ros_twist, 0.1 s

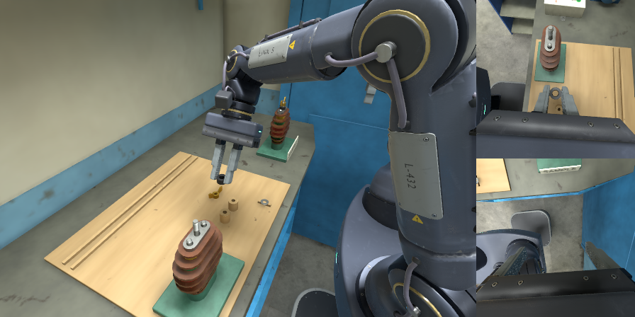R 199 -321 288, 0 0 -100, 0 -100 0, 110. L 447 142 214, 1 50 -87, 100 -1 0, 21. Base. Camera 250 502 534, 34 -76 -56, -91 -42 2

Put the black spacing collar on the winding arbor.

right_twist: {linear: {x: 0.000, y: 0.000, z: 0.000}, angular: {x: 0.00, y: 0.00, z: 0.00}}
right_gripper: {position: 0.110}
left_twist: {linear: {x: -0.022, y: 0.186, z: 0.090}, angular: {x: 0.00, y: 0.00, z: 0.00}}
left_gripper: {position: 0.011}
cmd_vel: {linear: {x: 0.000, y: 0.000}, angular: {z: 0.00}}
